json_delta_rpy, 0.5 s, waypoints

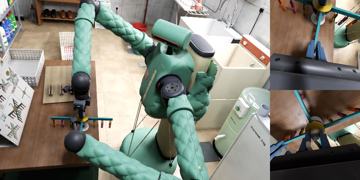R 575 266 945, 0 0 -100, -27 -96 0, 27. L 585 404 914, -5 -65 -76, -100 8 0, 7. Base. Camera 560 1081 1770, -23 -75 -62, -97 19 13

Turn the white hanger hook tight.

{"right": {"position": {"x": -0.4, "y": 0.3, "z": -1.1}, "rotation": {"roll": -0.1, "pitch": 0.1, "yaw": 0.0}, "grip": 0.50}, "left": {"position": {"x": 1.1, "y": 0.1, "z": -0.8}, "rotation": {"roll": -0.1, "pitch": 0.1, "yaw": 0.5}, "grip": 0.33}}
